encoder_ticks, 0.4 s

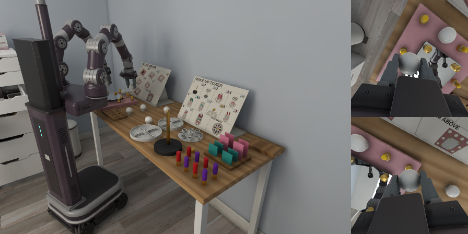R joints -19 19 30 90 -1 30 1, 479 -46 138, 19 5 -98, 32 -95 1, 43. L joints 3 11 33 100 2 24 -2, 459 204 137, 20 -1 -98, 4 -100 2, 43. Torso joints 628. Base. Camera -706 -1239 600, 76 51 -40, 56 -83 1
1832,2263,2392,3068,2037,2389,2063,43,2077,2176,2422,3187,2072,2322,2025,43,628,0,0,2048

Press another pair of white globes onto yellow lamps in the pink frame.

1821,2277,2403,3066,2044,2363,2059,34,2086,2195,2432,3181,2053,2303,2049,33,628,0,0,2048
